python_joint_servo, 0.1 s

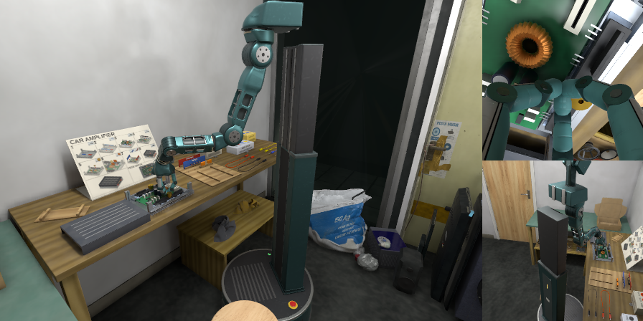R joints -9 15 78 -36 -74 -114, 501 4 886, 0 0 -100, -61 79 0, 0, tips 0 -8 148, 5 3 148, -5 3 148. Torso joints 827. Base. Camera 389 1072 1422, -20 -91 -35, -98 22 0
arm.servo_j([-0.161, 0.256, 1.360, -0.629, -1.297, -1.997])
arm.gripper.move(0.000)
arm.move_thumb(0.000, -0.008, 0.148)
arm.move_index(0.005, 0.003, 0.148)
arm.move_middle(-0.005, 0.003, 0.148)
torso.move(0.827)
base.move(0.000, 0.000, 0.000)

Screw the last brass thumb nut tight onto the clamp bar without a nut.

arm.servo_j([-0.184, 0.325, 1.256, -0.692, -1.470, -1.714])
arm.gripper.move(0.006)
arm.move_thumb(0.000, -0.014, 0.151)
arm.move_index(0.010, 0.005, 0.151)
arm.move_middle(-0.009, 0.005, 0.151)
